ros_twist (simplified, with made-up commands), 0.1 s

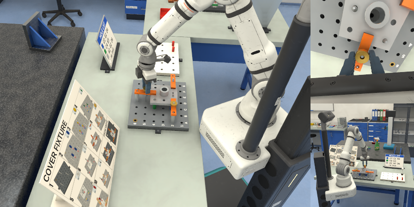R 379 350 951, 0 0 -100, -100 9 0, 29. Base. Camera -497 772 1816, 63 -34 -70, -44 -90 4

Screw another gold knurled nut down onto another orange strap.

twist: {linear: {x: 0.000, y: 0.000, z: 0.000}, angular: {x: 0.00, y: 0.00, z: -2.21}}
gripper: {position: 0.019}
cmd_vel: {linear: {x: 0.000, y: 0.000}, angular: {z: 0.00}}
